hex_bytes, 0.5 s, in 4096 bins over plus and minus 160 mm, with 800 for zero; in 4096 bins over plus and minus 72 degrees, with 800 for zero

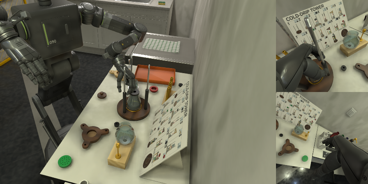R -340 395 587, 0 100 0, 88 0 -47, 96, tips 15 -12 123, 21 106 124, 4 106 125, -13 107 122, -28 104 102. L -47 635 831, -14 91 -39, -91 4 42, 33, tips 14 -24 124, 23 -72 126, 6 -72 125, -10 -40 66, -21 -39 60. Base. Camera 803, 3 61 79, 100 -4 0

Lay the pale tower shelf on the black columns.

8008008008008008000008008008008008008008008008008008008008008008008E87243247B27D08A2A6F800800800800800800800800800800800800800800800800800800
